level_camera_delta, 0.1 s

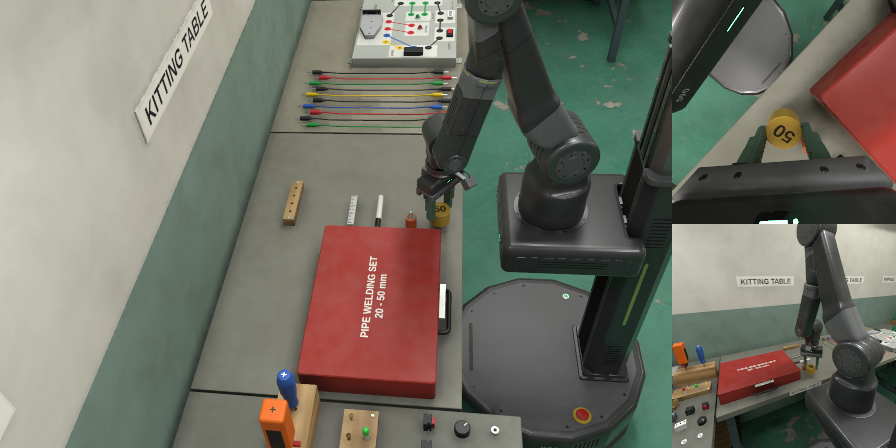R 142 1130 1109, 0 100 0, -74 0 -67, 49. Base. Camera 1191, -7 72 69, 100 9 0

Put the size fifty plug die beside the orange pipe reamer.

R502518501500500500490 B500500500
